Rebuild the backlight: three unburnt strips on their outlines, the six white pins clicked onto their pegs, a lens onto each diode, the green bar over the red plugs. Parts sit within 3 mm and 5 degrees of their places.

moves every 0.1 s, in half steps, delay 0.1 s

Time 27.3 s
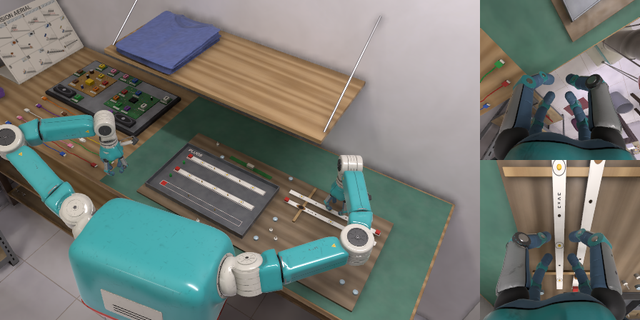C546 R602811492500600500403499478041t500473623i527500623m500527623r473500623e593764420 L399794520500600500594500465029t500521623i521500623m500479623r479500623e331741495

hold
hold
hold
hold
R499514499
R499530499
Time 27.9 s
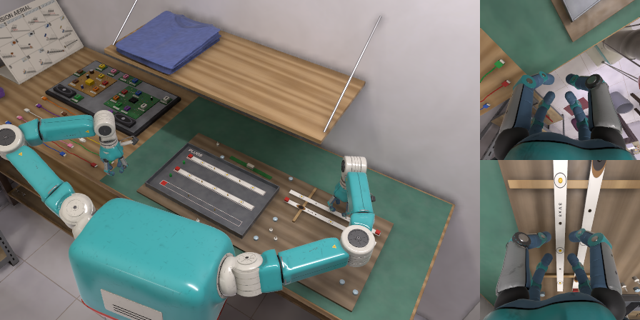C546 R603812491500600500403500478041t500473623i527500623m500527623r473500623e593764420 L398794520500600500594500465029t500521623i521500623m500479623r479500623e331741495

R500534497
R499528499
R499520499
R499512499t500504500i496500500m500496500r504500500
R501504499t500505500i495500500m500495500
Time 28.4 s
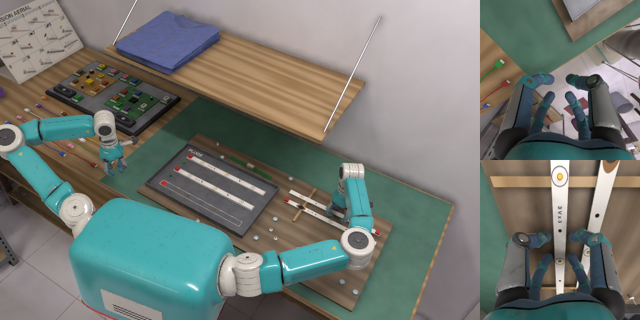C546 R603819491500600500403500478039t500474623i527500623m500526623r474500623e594767419 L399794520500600500594500465029t500521623i521500623m500479623r479500623e331741495

R500502500r505500500
R499500499t500505500i495500500m500495500r505500500
Rt500505500i495500500m500495500r505500500
Rt500501500i498500500m500498500r501500500
Rt500501499i497500499m500497499r503500499
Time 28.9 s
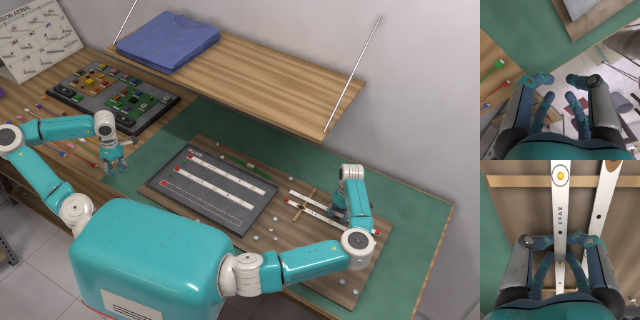C546 R603820491500600500403500478028t500479623i521500624m500521624r479500623e594767419 L398794520500600500594500465029t500521623i521500623m500479623r479500623e331741495

hold
hold
R500484500i498500499m500498499r502500499
R497468500500498500500
R484456501500488500500
R465454503500472500500
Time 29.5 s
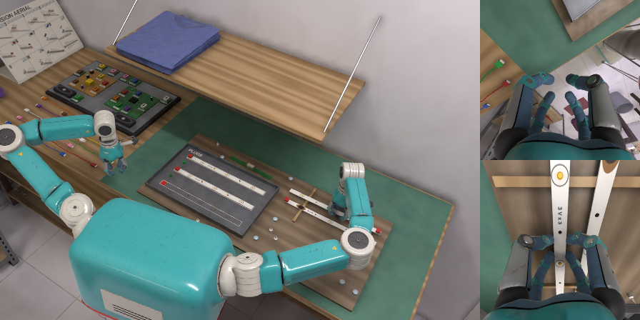C546 R602816491500600500403500476028t500479623i521500623m500520623r479500623e593766419 L399794520500600500594500465029t500521623i521500623m500479623r479500623e331741495

R432468504500450500500
R402484502500434500500
R387494497500426500500
R384496494500426500500
R386498496501426501500
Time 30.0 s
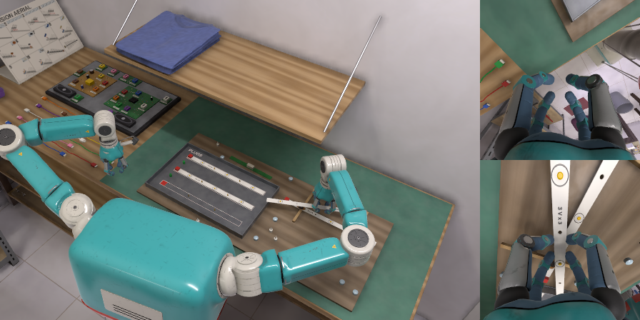C546 R580811492500600500429500430028t500479623i521500623m500520623r479500623e593764421 L398794520500600500594500465029t500521623i521500623m500479623r479500623e331741495

R385498499501426501500
R385496501500426500500
R385496504500426500500
R387498506499426501500
R385498507499426501500e470504567
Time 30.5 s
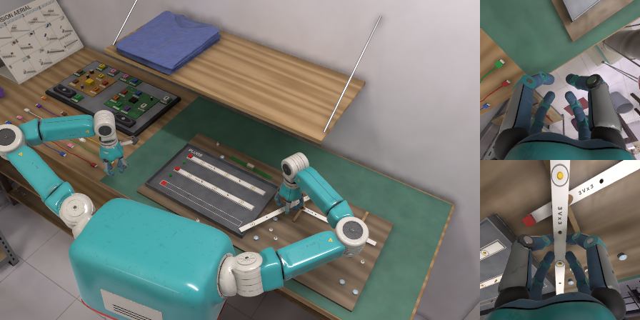C546 R549811492500600500490500401028t500479623i521500623m500520623r479500623e589767434 L398794520500600500594500465029t500521623i521500623m500479623r479500623e331741495

R385498510500426500500
R385496513501426501500
R386496517501426501500
R389498520500428500500
R389498523500428500500
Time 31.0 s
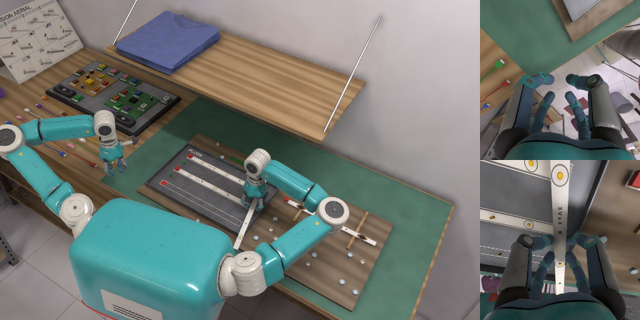C546 R519811495500600500556500417028t500479623i521500623m500520623r479500623e575768455 L399794520500600500594500465029t500521623i521500623m500479623r479500623e331741495

R389496525500426500500
R390496527501426501500
R390498533501426501500
R390498535501426501500
R396498536500428500500
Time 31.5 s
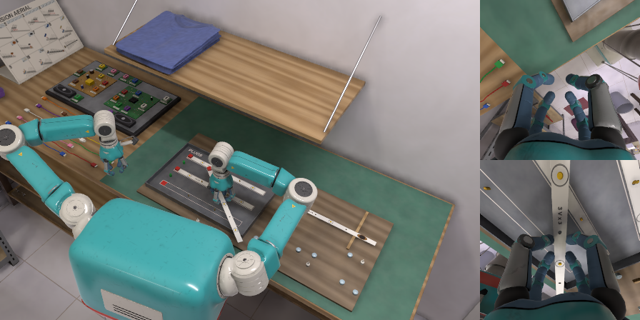C546 R489811503500600500596500472028t500479623i521500623m500520623r479500623e551768473 L399794520500600500594500465029t500521623i521500623m500479623r479500623e331741495

R414506532500436500500
R433516525501446501500
R461522515501462501500
R484522507501476501500
R497512500
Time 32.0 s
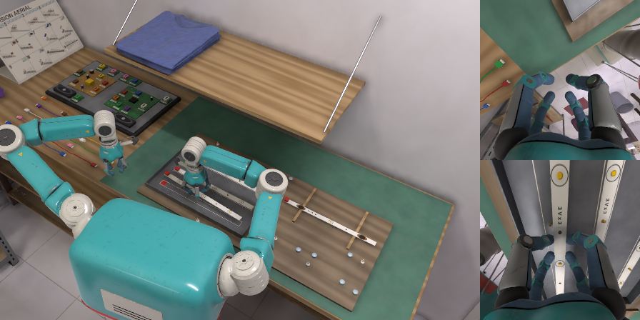C546 R471815510500600500598500520028t500479623i521500623m500520623r479500623e536770478 L398794520500600500594500465029t500521623i521500623m500479623r479500623e331741495

R500502497
R500498497500500500500
hold
hold
R493496487
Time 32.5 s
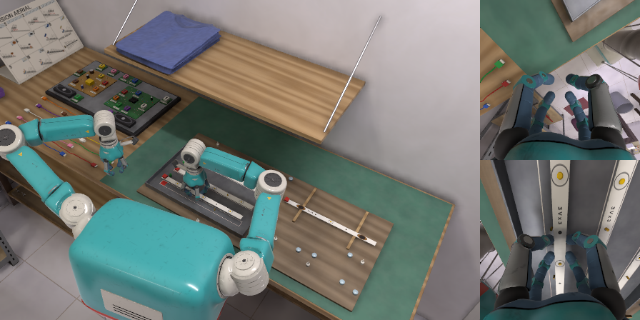C546 R471816510500600500597500523028t500479623i521500623m500520623r479500623e536770478 L399794520500600500594500465029t500521623i521500623m500479623r479500623e331741495

R489498477
R491502481
R496508493
R499508499
R499506499
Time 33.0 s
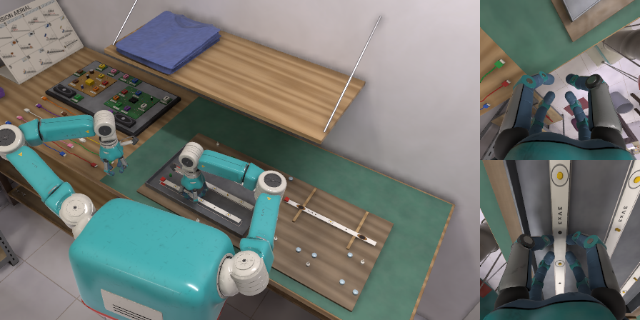C546 R470818507500600500597500522028t500479623i521500623m500520623r479500623e536771478 L398794520500600500594500465029t500521623i521500623m500479623r479500623e331741495

R500504497
R500504497i498499499m500499499r502499499
R500502500i498499499r502499499
R500502500i498499499r502499499
Ri499499499r502499499
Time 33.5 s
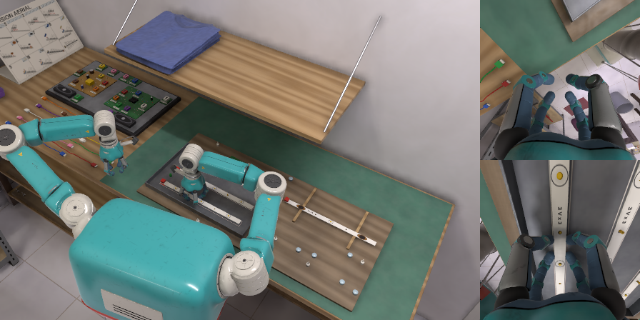C546 R470819507500600500597500522028t500479623i520500623m500521622r480500623e536772478 L398794520500600500594500465029t500521623i521500623m500479623r479500623e331741495

Ri499499500r502499500
Ri499499500r502499500
Ri498499500r502499500
Ri499499500r501499500
Rm500499500
R499502499t500499500i501500500m500501500r499500500
